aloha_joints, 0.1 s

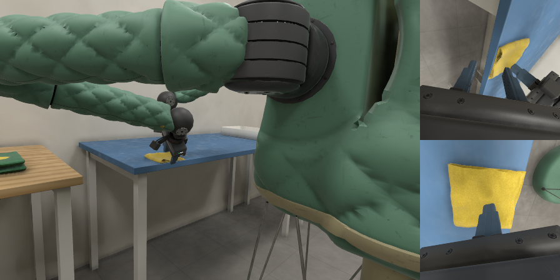R joints 107 25 -120 107 100 -65 -32, 716 -7 844, 0 0 -100, -96 -29 0, 0. L joints 90 46 -111 141 -156 69 14, 592 60 848, 67 -31 -68, 71 -3 71, 48. Torso joints 582. Base. Camera -146 581 1040, 70 -70 -14, -70 -71 4
[1.569, 0.800, -1.942, 2.466, -2.727, 1.200, 0.242, 0.44, 1.875, 0.434, -2.087, 1.860, 1.740, -1.127, -0.551, 0.00, 0.582, 0.000, 0.000, 0.000]

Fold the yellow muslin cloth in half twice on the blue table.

[1.558, 0.807, -1.940, 2.468, -2.744, 1.195, 0.255, 0.44, 1.872, 0.424, -2.103, 1.861, 1.733, -1.111, -0.513, 0.00, 0.582, 0.000, 0.000, 0.000]
